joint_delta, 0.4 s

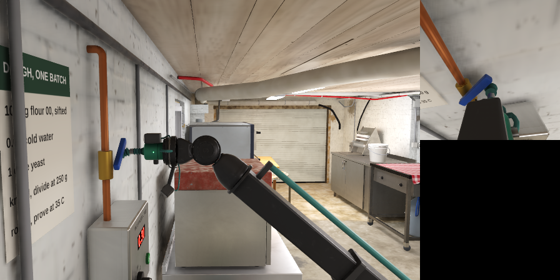R joints -82 130 292 286 12 -40 -10, 161 1001 1621, 0 100 0, 100 0 0, 40. Torso joints 447. Camera -609 809 1713, 100 -1 -9, -1 -100 0

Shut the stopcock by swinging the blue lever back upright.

R476516510511462487532500
